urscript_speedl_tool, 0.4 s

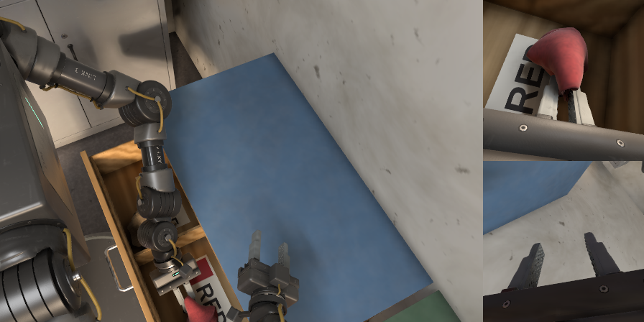R 90 923 325, 8 31 95, -85 -47 23, 55. L -87 1221 268, 35 70 -62, -87 0 -50, 14. Base. Camera 1926, 3 87 49, 100 -4 0

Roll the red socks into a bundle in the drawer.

speedl(in_tool([0.000, 0.000, 0.000, 0.00, 0.00, 0.00]), a=5) # right
rq_move(127) # right
speedl(in_tool([-0.013, 0.029, 0.010, 0.00, -0.01, 0.00]), a=5) # left
rq_move(131) # left
set_base([0.000, 0.000, 0.000])
